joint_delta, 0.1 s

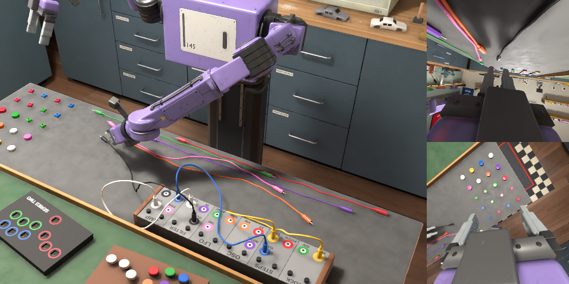R joints 66 117 137 128 66 102 -170, 354 -479 253, 39 -18 -90, -43 -90 0, 94. L joints 105 6 49 76 21 -51 92, 471 -128 59, -26 -76 -59, 94 -34 2, 20. Torso joints 727. Base. Camera 1394 691 972, -70 -37 -62, -46 89 0

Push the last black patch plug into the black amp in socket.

R500501499500500500500500 L479501502495504514489500 B500500500
